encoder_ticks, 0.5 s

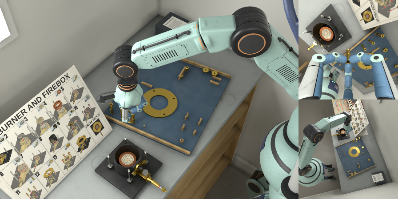R joints -35 36 76 -4 64 101, 480 334 188, 0 -1 -100, 44 -90 1, 7, tips 0 -12 131, 10 6 132, -10 6 131. Torso joints 308. Base. Camera -48 901 1229, 39 -49 -78, -79 -61 0
1648,2452,2917,2002,2774,3192,7,0,-12,131,10,6,132,-10,6,131,308,0,0,2048

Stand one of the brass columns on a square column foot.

1556,2591,2679,2002,2881,2747,0,0,-7,129,2,1,126,-3,2,126,308,0,0,2048
